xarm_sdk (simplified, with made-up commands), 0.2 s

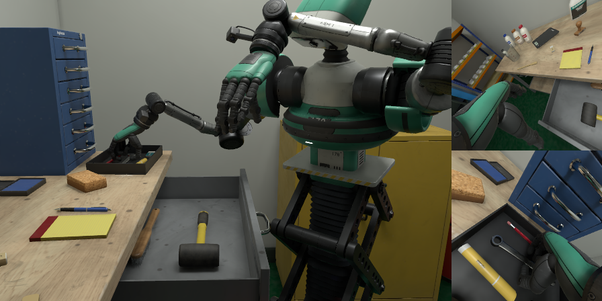R 331 -583 156, 0 0 -100, 63 -78 0, 13, tips 17 27 106, 17 67 108, 7 43 75, -10 40 66, -21 39 60. L 467 -10 372, 0 0 -100, -100 0 0, 96, tips 15 12 123, 21 -106 124, 4 -106 125, -13 -107 122, -28 -104 102. Camera 1034 411 493, -75 -61 -25, -63 78 0
right.set_servo_cartesian([330.5, -582.6, 156.4, 179.9, 0.2, 39.0])
right.set_gripper_position(119)
right.move_thumb(17.3, 26.7, 106.5)
right.move_index(17.2, 67.1, 107.6)
right.move_middle(6.6, 43.1, 74.6)
right.move_ring(-9.7, 40.4, 66.1)
right.move_little(-21.4, 39.1, 59.9)
left.set_servo_cartesian([466.7, -9.8, 371.8, 179.9, 0.0, -90.0])
left.set_gripper_position(850)
left.move_thumb(15.1, 12.0, 123.1)
left.move_index(21.1, -105.7, 124.2)
left.move_middle(4.0, -106.3, 125.3)
left.move_ring(-12.5, -106.9, 121.6)
left.move_little(-28.1, -104.4, 102.2)

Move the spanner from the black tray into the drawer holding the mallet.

right.set_servo_cartesian([330.2, -582.2, 151.0, 179.9, 0.2, 39.0])
right.set_gripper_position(121)
right.move_thumb(17.3, 26.3, 106.4)
right.move_index(17.4, 67.0, 107.7)
right.move_middle(6.1, 43.2, 74.5)
right.move_ring(-9.7, 40.5, 65.8)
right.move_little(-21.2, 39.4, 59.7)
